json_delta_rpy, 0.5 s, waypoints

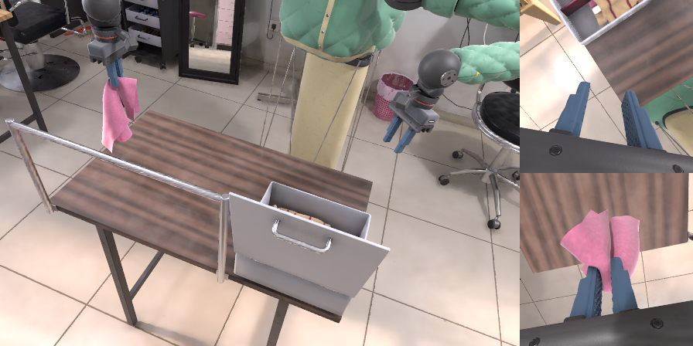R 799 -236 1084, 0 1 -100, 96 28 0, 11. L 487 457 1071, 17 -9 -98, -49 -87 0, 36. Camera 1330 587 1653, -62 -38 -69, -60 80 10

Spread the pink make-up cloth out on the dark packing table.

{"right": {"position": {"x": 0.0, "y": 0.1, "z": 0.0}, "grip": 0.07}, "left": {"position": {"x": 0.1, "y": 0.1, "z": -0.1}}}
